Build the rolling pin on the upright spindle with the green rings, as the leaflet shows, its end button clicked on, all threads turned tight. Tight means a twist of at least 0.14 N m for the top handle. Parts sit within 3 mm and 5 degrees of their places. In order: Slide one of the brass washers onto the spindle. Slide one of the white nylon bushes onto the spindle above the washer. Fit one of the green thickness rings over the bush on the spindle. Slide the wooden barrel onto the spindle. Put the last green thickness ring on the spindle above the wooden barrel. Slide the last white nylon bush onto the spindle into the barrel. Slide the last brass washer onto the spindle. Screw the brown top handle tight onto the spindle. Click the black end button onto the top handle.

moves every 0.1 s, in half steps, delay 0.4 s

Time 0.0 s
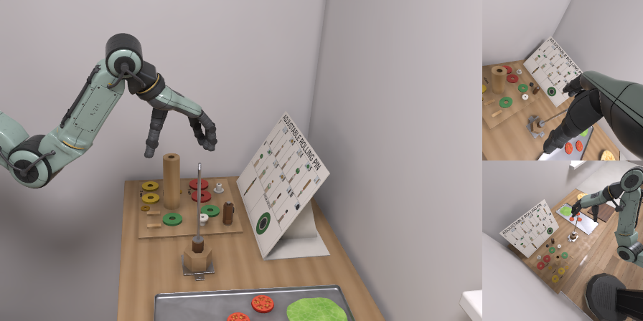C528 R472627506500600500586500552115t519487648i527625649m505626650r484626645e394636495

hold
Rm500498500
Ri497500500m500477498r500488501
Ri495500500m501448482r500451492
Ri493500499m502435455r502429465
Rm502452449r503438437
Rm502478463r503470443
Rm501495485
Rm501498492r500500491
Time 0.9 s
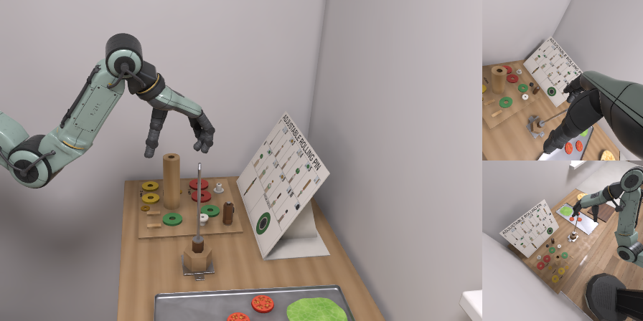C528 R472627506500600500586500552100t519487648i524625649m506587641r483594644e394636495

Ri499500500m500500494r500500498
R497508508t500503501i500497500
R495522519502502499500t500507501i500494500
R491544533504508500500t500510501i500491500
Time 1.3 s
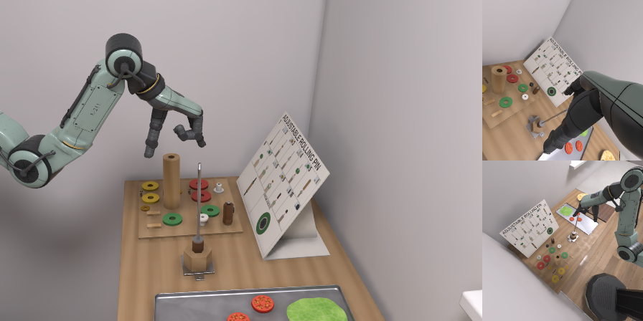C528 R472627506500600500586500552081t520487647i520621650m508553595r486548581e394636495

R490566545505514502500t500511501i500491500
R486582553507520502500t500511500i500490500
R483588556509524501500t500511500i500489498
R479590555511526500500t500510500i500489492
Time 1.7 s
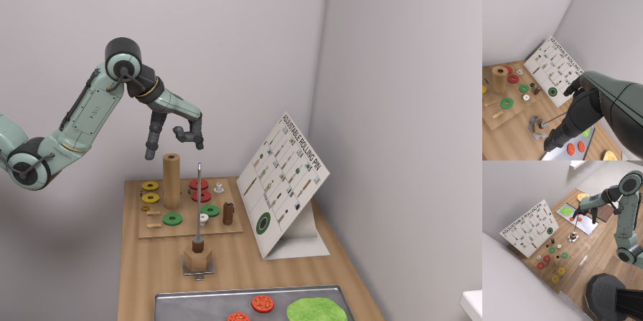C528 R471630509500600501586499550073t520492649i520615650m508553590r486548580e393638496

R474590555511528502500t500508497i501489486
R470588557511528502500t500509491i502491483
R466586556511528502500t501510485i502491488
R458584557511526502500t502510482i501495494
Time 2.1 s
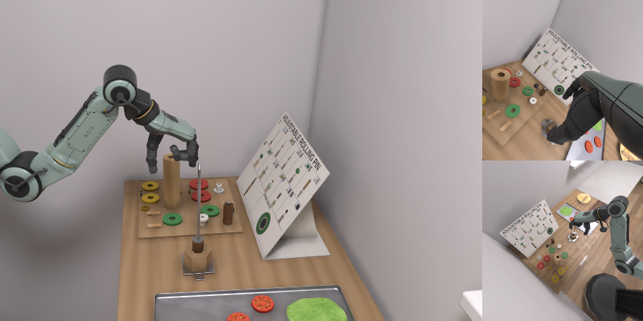C528 R468648521499600507593498536053t520506649i520602649m508553590r486548580e383651504

R450580558511526502500t502509488i501496499
R447576557511524500500t501505494i501496500
R444574556511522500500t500503499
R444574556511520502500
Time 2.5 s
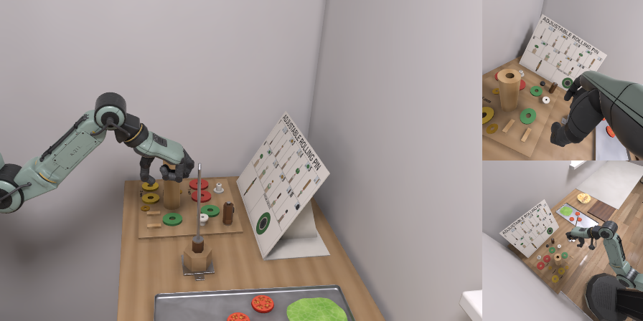C528 R461668533500599516599498515033t521518638i522588631m508553590r486548580e366664511

R449570552510518503500t500502500
R462566547507516502500t500503500
R474562542507514502500t500502499i500498499m500500499r500500499
R481554535506510500500t500502500i499500500m500499500r500501500
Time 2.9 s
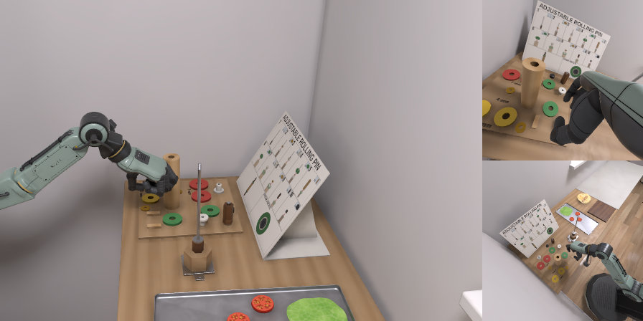C528 R449685546503597524600498496024t522525629i523584631m508553590r486548580e347674515

R489542526504506500500
R493526516t500501500
R498510505i500501500
Rm500501500r500499500
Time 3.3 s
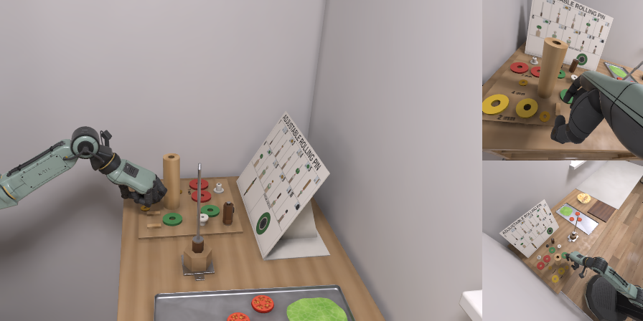C528 R441699557505595529599500484021t522528629i523583630m508553589r486548579e333678516

hold
R500500500
R502506506
R504516516
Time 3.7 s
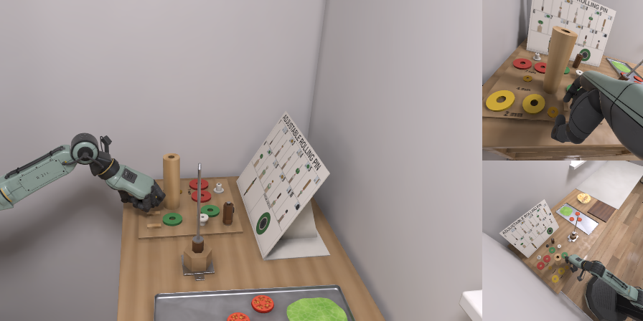C528 R440704560505595531598500483020t522529629i523584631m508552590r486549580e330679516

R504522522
R504524520i500499500
R503524514t500504500i500496500
R500520506t500505500i500495500
R498512501i500495500
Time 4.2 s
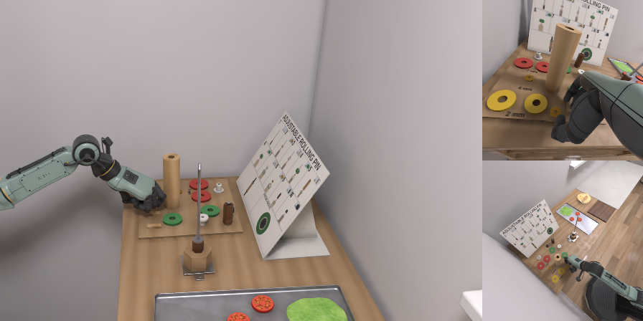C528 R441706562505595531598500483021t522529629i523584631m508553590r486548580e330679516

Ri500495500
Ri501495500
Rt500501500i501495500
Rt500502500i501495500
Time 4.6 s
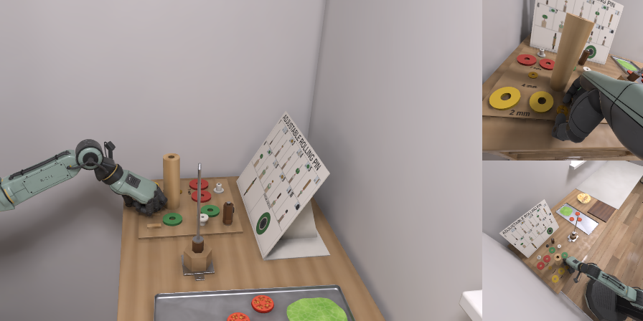C528 R441711564505595531599500483015t522532629i523580631m508553590r486548580e330679517

Rt500503500i500495500
Rt500501499i500498499m500500499
Rt501503498i501496497m500500497r500501497
Rt501506497i501494496m500500496r500500496
